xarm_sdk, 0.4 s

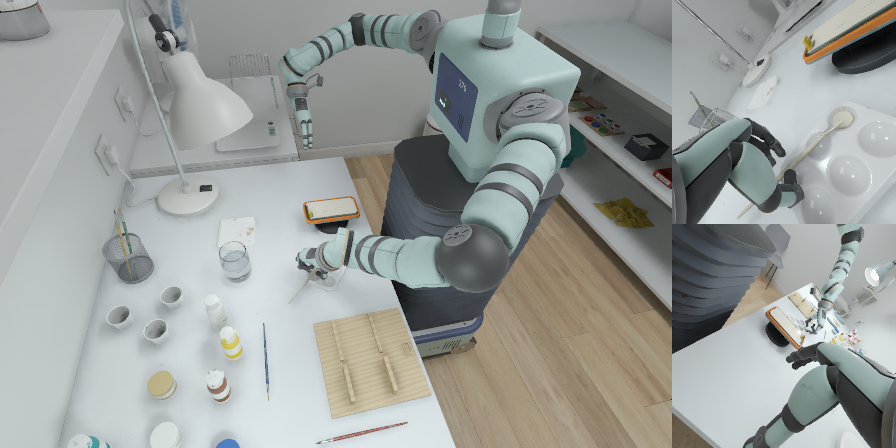R 416 -247 126, 0 0 -100, -1 100 0, 81, tips 13 -16 101, 18 94 102, 3 95 103. L 469 182 16, 0 0 -100, -74 67 0, 10, tips 14 -23 90, 15 -56 91, 5 -36 62. Base. Camera 546 694 756, -17 -66 -73, -98 21 4
right.set_servo_cartesian([416.2, -246.6, 126.1, 179.9, 0.0, -179.7])
right.set_gripper_position(850)
right.move_thumb(12.5, -15.8, 100.8)
right.move_index(17.7, 94.0, 101.8)
right.move_middle(3.3, 94.5, 102.9)
left.set_servo_cartesian([469.1, 181.7, 16.1, -179.8, 0.0, -132.2])
left.set_gripper_position(109)
left.move_thumb(14.0, -23.2, 90.3)
left.move_index(14.8, -55.6, 91.4)
left.move_middle(5.3, -36.5, 61.7)
base.move(0.0, 0.0, 0.0)

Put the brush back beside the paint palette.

right.set_servo_cartesian([416.1, -246.7, 126.1, 179.9, 0.0, -179.7])
right.move_thumb(12.6, -15.8, 100.8)
right.move_index(17.6, 94.8, 101.8)
right.move_middle(3.3, 94.7, 102.9)
left.set_servo_cartesian([451.0, 181.7, 84.2, -179.8, -0.1, -132.2])
left.set_gripper_position(215)
left.move_thumb(13.9, -15.7, 90.3)
left.move_index(13.7, -62.4, 91.4)
left.move_middle(5.3, -36.6, 61.8)
